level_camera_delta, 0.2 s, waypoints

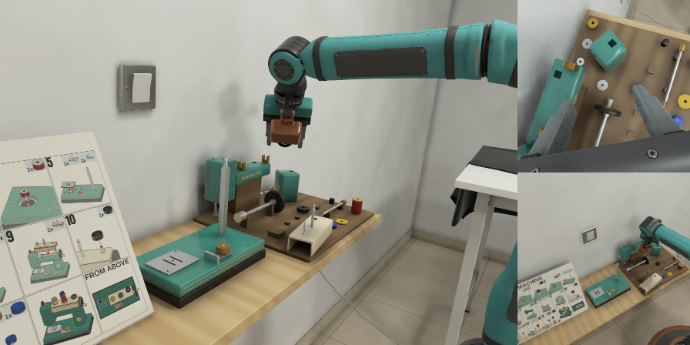R 81 207 1064, 3 88 48, 100 0 -7, 66. Base. Camera 405, 2 27 96, 100 -7 0

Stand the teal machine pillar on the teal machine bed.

R519534557511467501500 B500500500
